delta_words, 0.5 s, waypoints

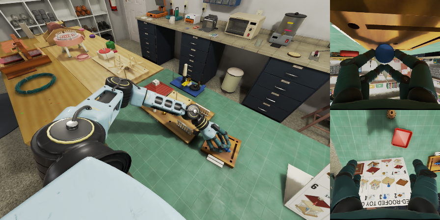R 493 277 -94, 0 100 0, -73 0 68, 112, tips 19 -66 131, 19 66 131, -19 66 131, -19 -66 131. L 270 534 271, 73 54 -42, 50 -1 86, 34, tips 18 24 130, 19 -26 131, -19 -7 130, -19 4 130. Base. Camera 597, 0 74 67, 100 0 0

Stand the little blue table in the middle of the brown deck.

R right 0 tipaway 0t500500500i500500500m500500500r500500500 L right 2 up 30 tipaway 5 cw 1 tipleft 7 close 15t500490498i500517495m500514493r500485492 B500500500
